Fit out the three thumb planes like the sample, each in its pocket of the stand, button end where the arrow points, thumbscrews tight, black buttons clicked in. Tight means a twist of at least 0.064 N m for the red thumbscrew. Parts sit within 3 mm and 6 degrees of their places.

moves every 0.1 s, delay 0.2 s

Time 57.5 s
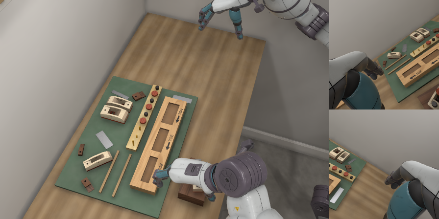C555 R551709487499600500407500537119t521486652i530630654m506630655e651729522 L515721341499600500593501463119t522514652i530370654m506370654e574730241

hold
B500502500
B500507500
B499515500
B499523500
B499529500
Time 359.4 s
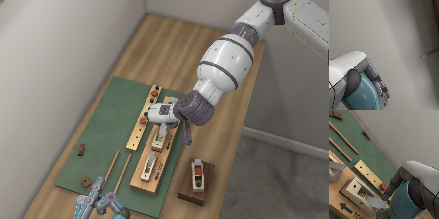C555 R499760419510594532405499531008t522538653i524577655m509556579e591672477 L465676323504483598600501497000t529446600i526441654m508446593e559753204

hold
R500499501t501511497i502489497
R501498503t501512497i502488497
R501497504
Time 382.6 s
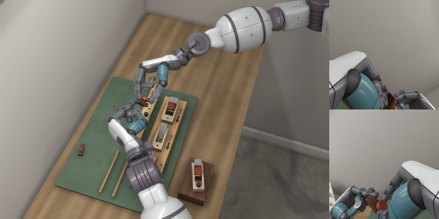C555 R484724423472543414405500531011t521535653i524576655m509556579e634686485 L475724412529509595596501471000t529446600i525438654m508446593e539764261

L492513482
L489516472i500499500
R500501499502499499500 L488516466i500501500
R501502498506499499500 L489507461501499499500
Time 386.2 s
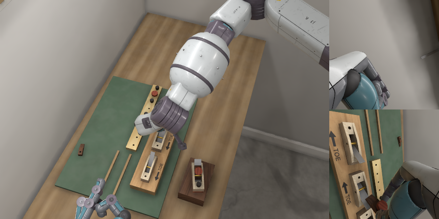C555 R495750414531569565409542498010t522535653i524576655m509556579e567656464 L466676322504482598600501496000t529446600i526440654m508446593e559747198

hold
R500500500500500500500
hold
R500501500
R499502500497501499500
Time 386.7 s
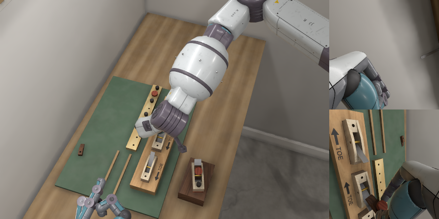C555 R496752414531569566409542498010t522535653i524576655m509556579e566658463 L466676322504482598600501496000t529446600i526440654m508446593e559747198

R499504500495501498500
R499505500496501498500
R500505500
R499503500
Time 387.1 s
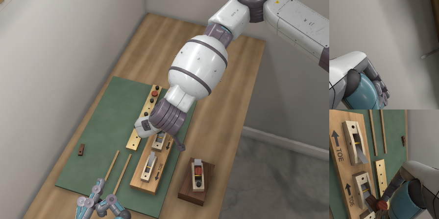C555 R495753414533571562410544497010t522535653i524576655m509556579e567659464 L466676322504482598600501496000t529446600i526440654m508446593e559747198

Re499497499
R498500500
R498500501
R501502500501500503500
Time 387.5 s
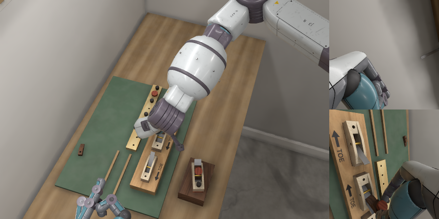C555 R495754414533571562410544497011t522535653i524576655m509556579e567658464 L466676322504482598600501496000t529446600i526440654m508446593e559747198

R503501499502500507500
R505502498503500509500
R506502498503500509500
R506503498502500508500
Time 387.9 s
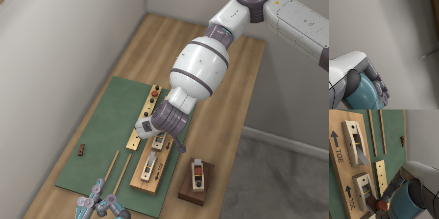C555 R495754414528572564407537498011t522535653i524576655m509556579e568659465 L466676322504482598600501496000t529446600i526440654m508446593e559747198

R504503499502500506500
R502503499
R500503498501500501500
R499503497
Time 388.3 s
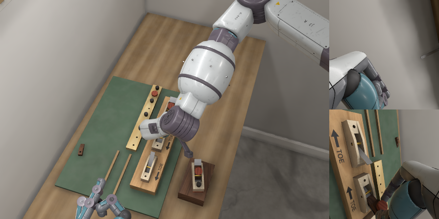C555 R497756413521572566404529499010t522535653i524576655m509556579e569661465 L466676322504482598600501496000t529446600i526440654m508446593e559747198

R499504497
R499505497
R499505497e496500497
R499504496
